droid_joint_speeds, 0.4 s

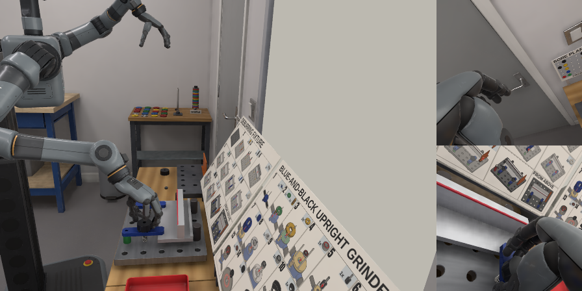R joints -41 40 19 113 22 -49 41, 311 -601 912, 0 -3 -100, 76 -65 2, 42, tips 17 19 124, 26 75 125, 6 81 126, -13 40 67. L joints 101 57 -54 96 -100 99 -121, 512 35 1384, 0 0 -100, -100 0 0, 96, tips 17 13 122, 29 -106 123, 6 -107 125, -18 -107 121. Torso joints 779. Base. Camera 156 -1385 1412, 42 85 -32, 90 -42 4

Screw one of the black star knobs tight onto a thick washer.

[0.03, 0.08, -0.01, -0.06, 0.04, 0.02, 0.02, 0.58, 0.000, 0.000, 0.000, 0.000, 0.000, 0.000, 0.000, -0.003, 0.000, 0.000, 0.000, 0.000, -0.01, 0.01, 0.01, 0.01, 0.00, 0.00, 0.00, 0.00, 0.000, 0.000, 0.000, 0.000, 0.000, 0.000, 0.000, 0.000, 0.000, 0.000, 0.000, 0.000, 0.001, 0.000, 0.000, -0.005]
